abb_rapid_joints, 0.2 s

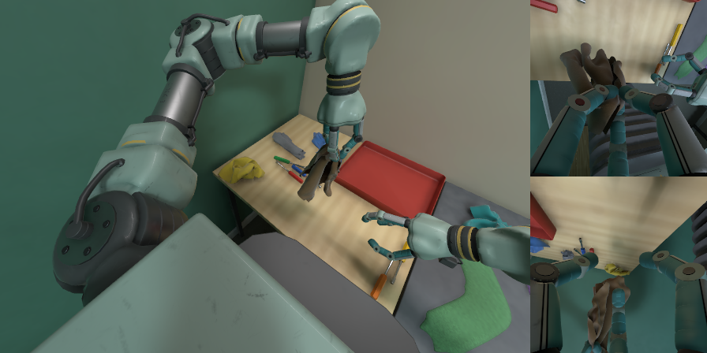R joints 70 48 -77 125 -113 63 79, 418 -51 151, 9 66 -74, -93 32 18, 56, tips 0 -36 146, 31 18 147, -31 18 147. L joints 107 40 -88 109 -99 100 -14, 448 117 295, -2 -26 -96, 59 -78 20, 1, tips 0 9 148, 8 -4 148, -7 -5 148. Torso joints 369. Base. Camera 85 49 599, 49 41 -77, 64 -77 0
T_ROB_R: MoveAbsJ [70.0,47.8,-77.4,125.0,-113.5,63.3,79.2], vmax, fine, tool0;
T_ROB_R: g_MoveTo 56.0;
T_ROB_R: Set_thumb [0.0,-35.9,146.3];
T_ROB_R: Set_index [31.4,18.1,146.7];
T_ROB_R: Set_middle [-31.1,17.9,146.6];
T_ROB_L: MoveAbsJ [106.9,39.9,-88.4,108.9,-98.8,100.3,-14.3], vmax, fine, tool0;
T_ROB_L: g_MoveTo 1.3;
T_ROB_L: Set_thumb [0.0,8.7,147.5];
T_ROB_L: Set_index [7.5,-4.2,148.1];
T_ROB_L: Set_middle [-6.7,-5.5,148.3];
Set_torso [369.2];
Set_base [0.0,0.0,0.0];

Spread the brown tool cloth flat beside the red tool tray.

T_ROB_R: MoveAbsJ [69.1,47.7,-76.4,122.2,-107.3,61.1,70.7], vmax, fine, tool0;
T_ROB_R: Set_index [31.5,18.2,146.6];
T_ROB_R: Set_middle [-31.5,18.4,146.6];
T_ROB_L: g_MoveTo 28.0;
T_ROB_L: Set_thumb [0.0,-15.4,132.1];
T_ROB_L: Set_index [-21.5,12.7,123.8];
T_ROB_L: Set_middle [22.9,13.4,122.9];
Set_base [0.1,0.1,0.0];
